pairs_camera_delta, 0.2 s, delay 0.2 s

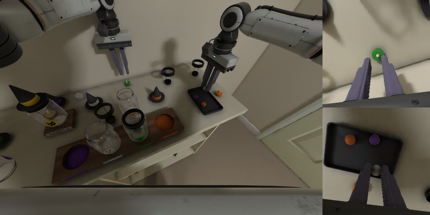R 214 -100 514, 0 61 79, -41 -72 56, 21. L -185 -179 533, 0 62 78, -97 18 -14, 21. Base. Head 0 52. Camera 1308, 0 -61 -79

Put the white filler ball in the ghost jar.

R: position x=+0 y=+0 z=-1 rotation rx=+0.0 ry=+0.0 rz=+0.0 grip=-3 | L: position x=+0 y=-1 z=+6 rotation rx=+0.9 ry=-1.2 rz=-1.2 | head pan=-0.1 tilt=-0.1
